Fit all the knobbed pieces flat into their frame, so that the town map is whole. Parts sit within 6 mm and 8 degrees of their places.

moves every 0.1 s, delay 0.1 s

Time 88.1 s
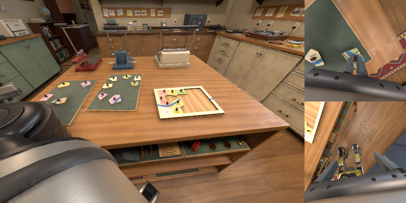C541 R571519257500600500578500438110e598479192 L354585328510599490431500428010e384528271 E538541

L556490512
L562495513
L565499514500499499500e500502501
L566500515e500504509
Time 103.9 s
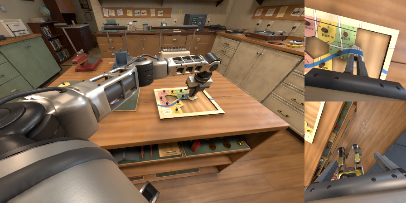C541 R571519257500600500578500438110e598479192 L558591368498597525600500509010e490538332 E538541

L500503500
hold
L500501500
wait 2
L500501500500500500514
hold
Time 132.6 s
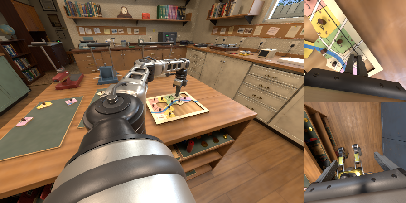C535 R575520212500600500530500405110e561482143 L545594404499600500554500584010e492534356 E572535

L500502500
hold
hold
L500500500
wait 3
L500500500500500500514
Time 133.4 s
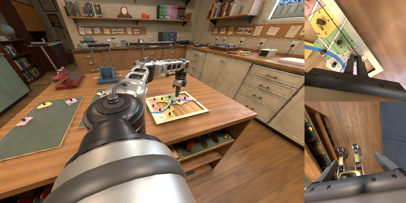C535 R575520212500600500530500405110e561482143 L545595404499600500554500584010e492534356 E572535

hold
hold
hold
L500499500
L500495500
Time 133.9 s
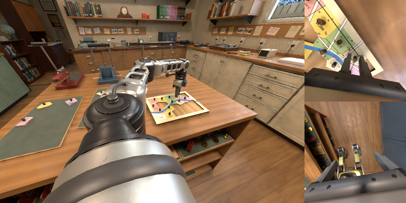C535 R575520212500600500530500405110e561482143 L545595404499600500554500584024e492534356 E572535

L500490501
L497485501
L491482502501501501500
L482483504501502502500
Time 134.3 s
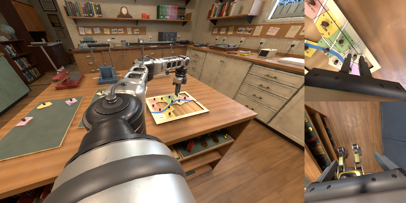C535 R575520212500600500530500405110e561482143 L544590405499600501554500584024e491533356 E572535

L472487506501504502500
L462493508502505503500
L455496509502505503500
L451499510502506503500
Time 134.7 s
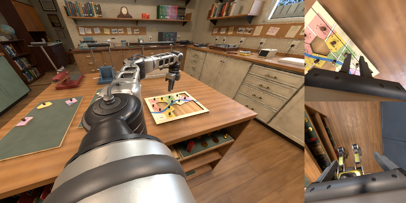C535 R575520212500600500530500405110e561482143 L530585408495600504559500581024e482532356 E572535

L450500510503506504500
L450500510503506504500
L450500511503506504500
L450500511503506504500
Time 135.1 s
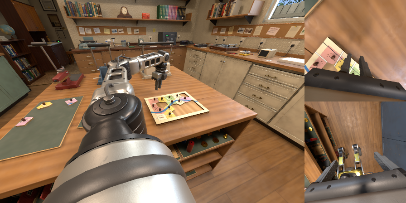C535 R575520212500600500530500405110e561482143 L508584412491599508566500575024e467533354 E572535

L451500511503507503500
L451500511503507503500e475505489
L450500511503506503500e477506489
L450500511503506503500e479505489
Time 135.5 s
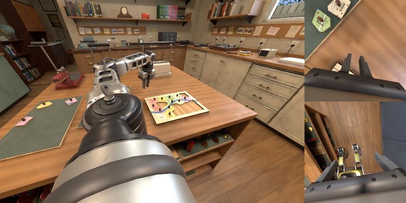C535 R575520212500600500530500405110e561481143 L486584417487598514574500568024e455534350 E572535

L450500510504506503500e479503489
L451500510504506503500e481503489
L451499511504506503500
L451499511504506503500
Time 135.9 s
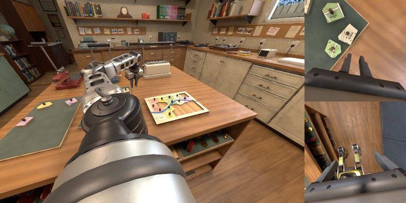C535 R575521212500600500530500405110e561482143 L464584422485597520580500560024e445537345 E572535

L450500511504506503500
L450500511504506503500
L453500510504506503500
L459502509504505502500
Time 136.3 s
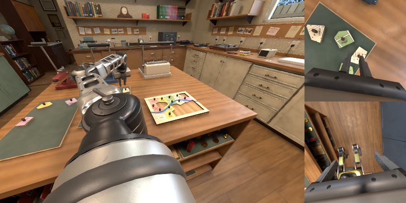C535 R575520212500600500530500405110e561482143 L441584427483595528585500553024e440537341 E572535

L466505508503504502500
L474506506502503502500
L483506504501502501500
L490505502501501501500
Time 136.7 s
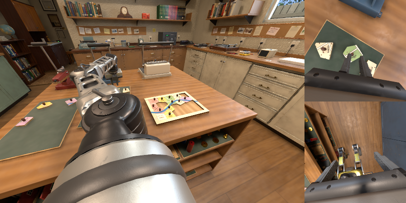C535 R575520212500600500530500405110e561482143 L428586430482593532588500548024e439537340 E572535

L496504501
L499503500
hold
hold
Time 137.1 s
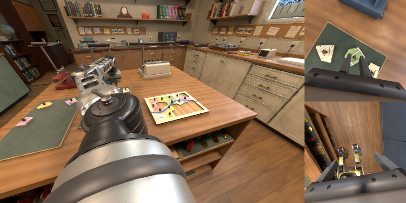C535 R575520212500600500530500405110e561482143 L426588430482593533588501547024e439538340 E572535

L500505500
L499511499500500499500
L499514499
L499513500
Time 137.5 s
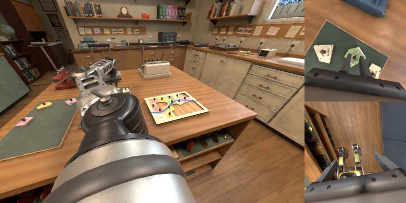C535 R575520212500600500530500405110e561482143 L426591430483593533588500547024e439539340 E572535

L500509500
L500506500
L500503500
hold
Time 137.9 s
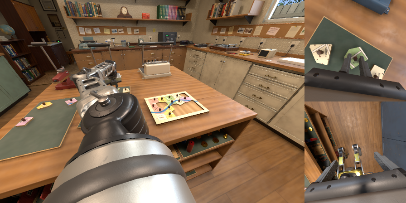C535 R575520212500600500530500405110e561482143 L425595430483593533588500547024e439540340 E572535

hold
L500500500500501500476
hold
hold
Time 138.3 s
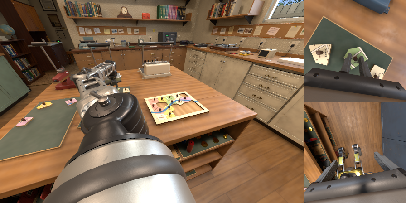C535 R575520212500600500530500405110e561482143 L426595430483593533589500546011e439540340 E572535

hold
L500499500
L500496500
L500492499
L502486498
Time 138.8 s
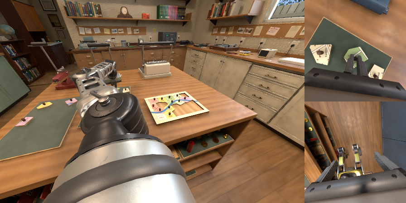C535 R575520212500600500530500405110e561482143 L426594430483593533589500546010e439540340 E572535

L506482497500501500500
L515481492500503500500
L523483486500505500500e484499485
L533486480500508500500e482501482
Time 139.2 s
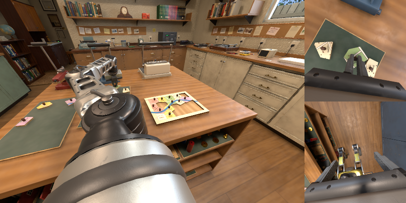C535 R575520212500600500530500405110e561482143 L430586427484593534590500544010e436538338 E572535

L541490475500510500500e483501483
L545495472499511500500e486502484
L546499472499511500500e490502488
L547501472499511499500e493503491
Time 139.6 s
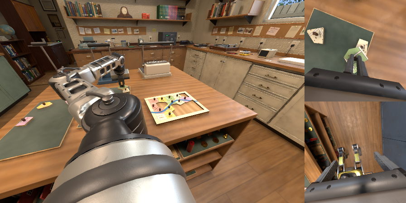C535 R575520212500600500530500405110e561482143 L448582416489593536596500530010e429538330 E572535

L548501471499511499500e495504493
L548501471499511499500
L548501471499511500500
L548501471500511500500
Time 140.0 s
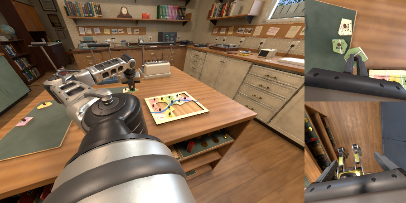C535 R575521212500600500530500405110e561482143 L469583403495593537599500514010e426539327 E572535

L548501472500512500500e506501507
L548501472499512499500e507502509
L547500471499511499500e509500511
L547500471500511500500e512499514
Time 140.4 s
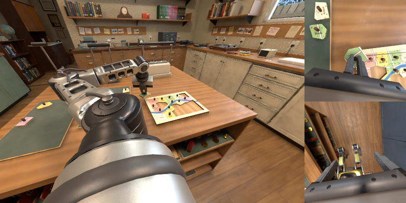C535 R575520212500600500530500405110e561481143 L490583391502593537600500496010e428539330 E572535

L547500472500511500500e517496518
L547501471499511500500e521498520
L547500471499511500500
L547500471500511500500
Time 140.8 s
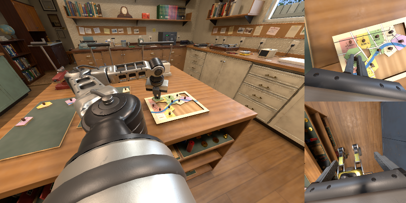C535 R575520212500600500530500405110e561482143 L511583378508593536598500479010e436538337 E572535

L546501471500511500500
L542502474500510499500
L536503478499508499500
L527505484499506500500
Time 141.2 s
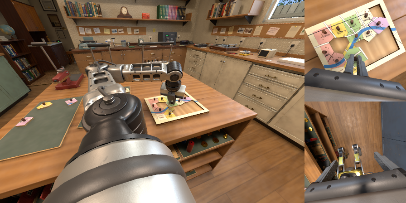C535 R575521212500600500530500405110e561482143 L530583366513593535593500464010e449535347 E572535

L518506489500505500500
L511506493
L506506496
L502505499500501500500
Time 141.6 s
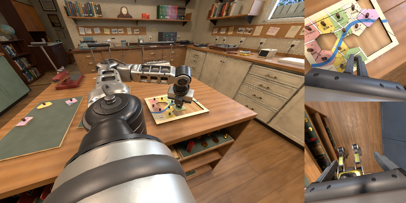C535 R575520212500600500530500405110e561482143 L537586361515593534591500459010e457534351 E572535

L500503500
hold
hold
hold
L500504501
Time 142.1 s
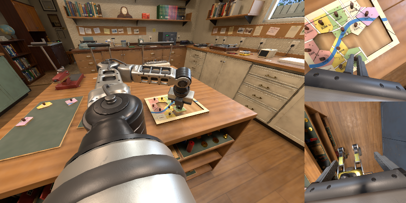C535 R575520212500600500530500405110e561482143 L538587361516593534591500458010e457534351 E572535

L500509501
L500511500
L500510500
L500509500
